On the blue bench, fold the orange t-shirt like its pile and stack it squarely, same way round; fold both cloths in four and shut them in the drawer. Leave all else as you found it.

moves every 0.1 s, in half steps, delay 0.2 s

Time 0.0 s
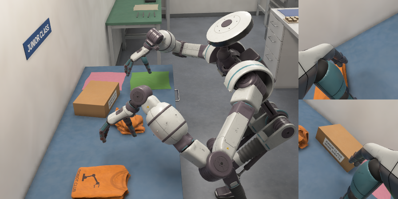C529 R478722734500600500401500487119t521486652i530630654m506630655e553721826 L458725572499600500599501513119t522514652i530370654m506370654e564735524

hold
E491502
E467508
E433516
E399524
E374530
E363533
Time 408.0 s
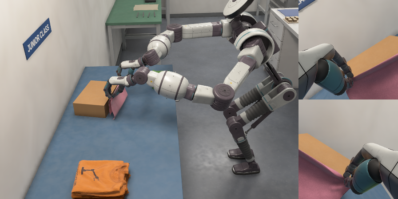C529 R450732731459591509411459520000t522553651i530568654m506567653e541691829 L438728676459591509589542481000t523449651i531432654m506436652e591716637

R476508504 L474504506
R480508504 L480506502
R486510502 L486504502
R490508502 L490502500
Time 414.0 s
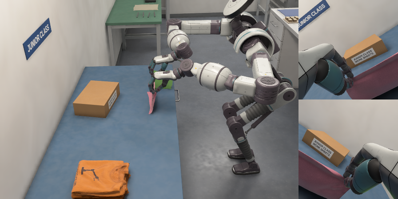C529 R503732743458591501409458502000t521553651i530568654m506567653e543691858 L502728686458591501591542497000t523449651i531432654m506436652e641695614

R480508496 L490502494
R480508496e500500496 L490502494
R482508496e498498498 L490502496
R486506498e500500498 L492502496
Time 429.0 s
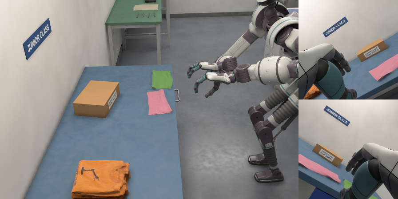C529 R568739737431572501428431502051t521522653i530594654m506593654e637762843 L569719661444583501583556498051t521478653i530407654m506407654e705648591

R501574564500500518500e551494584
R497576562500500516500e547490576
R495576560500500516500e545488566
R495576560500500516500e541488558
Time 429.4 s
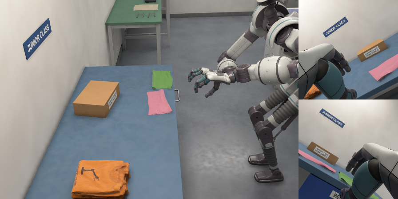C529 R569754751423563501437423501051t521522653i530594654m506593654e649762862 L569719661444583501583556498051t521478653i530407654m506407654e705648591

R495578560500500516500e536488552
R493578560500500516500e532490542
R489576558500500516500e526490532
R484574552500500514500e520494522
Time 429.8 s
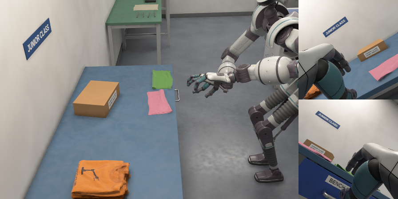C529 R568770763416554501446416501051t521522653i530594654m506593654e658759875 L569719661444583501583556498051t521478653i530407654m506407654e705648591

R468562540500500512500e504496506
R456548526500500508500e490500494
R456530514500502506500e484500490
R466520508
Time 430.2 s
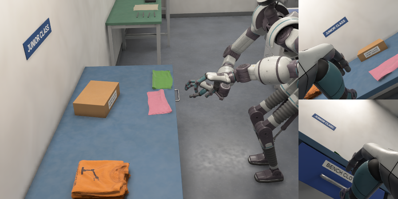C529 R564785774410544501456410501051t521522653i530594654m506593654e662758880 L569719661444583501583556498051t521478653i530407654m506407654e705648591

R482508502
hold
hold
hold
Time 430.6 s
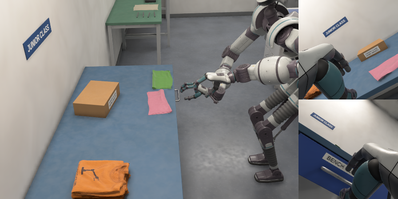C529 R557789776409542502458409501051t521522653i530594654m506593654e659758878 L569719661444583501583556498051t521478653i530407654m506407654e705648591

R494500500t500503500i500499500m500498500
R486498500t500505500i500496500m500496500
R478496500t500507500m500498500
R474496500t500501500i500499500
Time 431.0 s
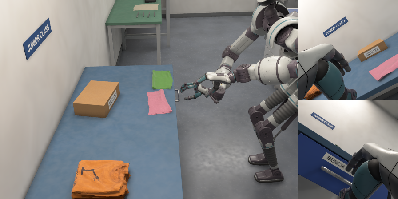C529 R557789776409542502458409501050t521522653i530593654m506593654e659758878 L569719661444583501583556498051t521478653i530407654m506407654e705648591

R470498498i500500501m500499500
R470500498t500507499i500495499m500496499
R472502498t500500501i500499500m500499500
R478504500t500504500i500496499m500499500
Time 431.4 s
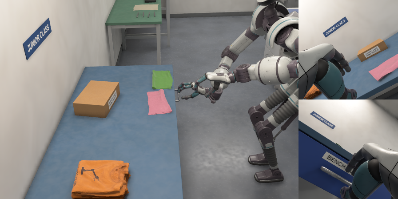C529 R550789776409542502458409501044t521526653i530591655m506590654e656758876 L569719661444583501583556498051t521478653i530407654m506407654e705648591

R484504498t500496501i500502501m500501501
R490504500t500498500i500501500e488496498
R494502500e490494500
Re496498500
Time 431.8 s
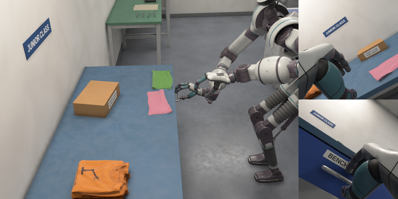C529 R546790776409542502458409501038t521529653i530587654m506589654e655758875 L569719661444583501583556498051t521478653i530407654m506407654e705648591

hold
hold
Rt500503500i500499500m500498500
Rt500506500i500496500m500494500
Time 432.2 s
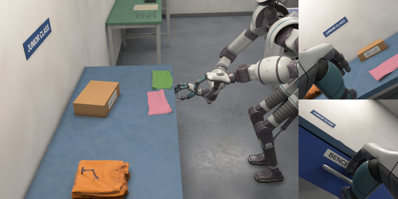C529 R546790776409542502458409501042t521527653i530589654m506589655e653757875 L569719661444583501583556498051t521478653i530407654m506407654e705648591

hold
Rt500505500i500496500m500494500
Rt500504500i500496500m500494500
Rt500504500i500496500m500494500
Rt500504500i500496501m500494500
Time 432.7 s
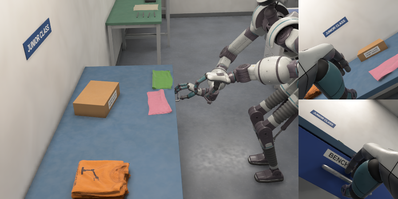C529 R546790776409542502458409501030t521533653i530585654m506582655e653757875 L569719661444583501583556498051t521478653i530407654m506407654e705648591

Rt500505500i500496501m500494500
Rt500505500i500495500m500494500
Rt500505500i500493500m500494500
Rt500500499i500493500m500494500
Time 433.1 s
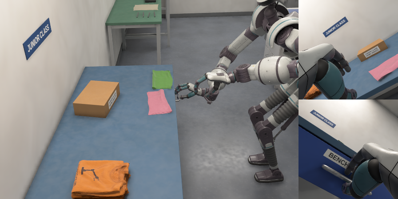C529 R546790776409542502458409501019t522538653i530580655m506575655e653757875 L569719661444583501583556498051t521478653i530407654m506407654e705648591

Rt500499500i500494500m500494500
Ri500493499m500494499
Ri500493499
Ri500494500m500499500
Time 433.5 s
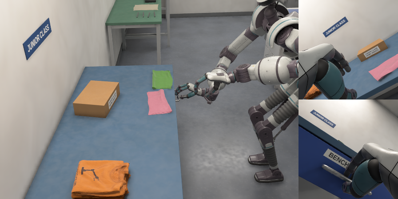C529 R546790776409542502458409501011t521538653i530572655m506567655e653757875 L569719661444583501583556498051t521478653i530407654m506407654e705648591

Rt500507498i500498499m500498499
Rt501517495i500493496m500495497
Rt502525492i499488494m501492496
Rt503525491i499486494m501491495
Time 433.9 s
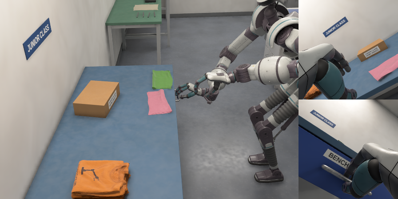C529 R545790776409542502458409501007t521539654i530566655m506566655e653757875 L569719661444583501583556498051t521478653i530407654m506407654e705648591

Rm501491495
Rm500490495
Rt502523492
hold
R504496500
R512496500
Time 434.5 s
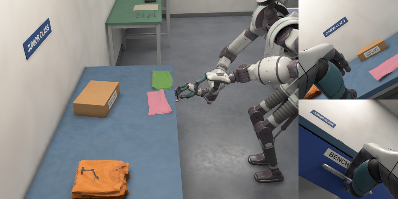C529 R545790776409542502458409501002t521543652i529565653m505565654e653757874 L568719661444583501583556498051t521478653i530407654m506407654e705648591

R522496500
R536496500
R544496500
R548498500
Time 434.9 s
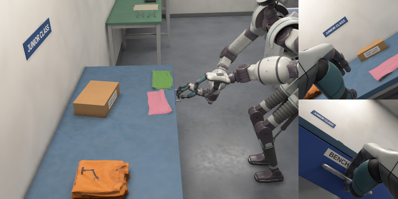C529 R548790776409542502458409501002t521543653i529565653m505565654e654758875 L568719661444583501583556498051t521478653i530407654m506407654e705648591

R550498500e520500512
R550498500e518500512
R548498500
R548498500
